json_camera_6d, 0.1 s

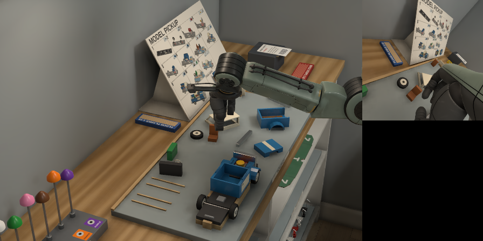R 107 12 1650, 1 87 49, 1 -49 87, 10, tips 23 35 129, 24 75 131, 8 52 90, -13 49 80. Camera 937, -2 -87 -50
{"arm": {"position": [0.107, 0.012, 1.650], "rotation": [-1.000, 0.008, 0.013, 0.008, -0.494, 0.869], "gripper": 0.010, "thumb": [0.023, 0.035, 0.129], "index": [0.024, 0.075, 0.131], "middle": [0.008, 0.052, 0.090], "ring": [-0.013, 0.049, 0.080]}}

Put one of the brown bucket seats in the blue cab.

{"arm": {"position": [0.105, 0.002, 1.669], "rotation": [-0.993, -0.045, 0.113, 0.120, -0.500, 0.857], "gripper": 0.008, "thumb": [0.022, 0.036, 0.129], "index": [0.024, 0.074, 0.130], "middle": [0.008, 0.052, 0.090], "ring": [-0.013, 0.049, 0.080]}}
